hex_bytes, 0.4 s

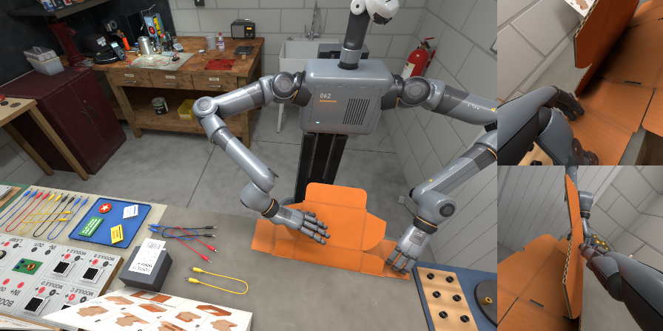R 133 749 429, 23 97 -8, 91 -24 -33, 28, tips 60 103 74, 33 142 96, 6 153 101, -22 144 97. L 468 813 363, -2 100 -1, 65 2 76, 64, tips 16 -4 123, 27 -84 124, 6 -86 124, -16 -86 121. Base. Camera 831, -3 70 71, 100 4 0

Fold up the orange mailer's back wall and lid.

6E175EAD37FD7DE888B397F38027FF8008008008008008008008008008008008008008008005B38038158038008008008007F2800800800800800800800
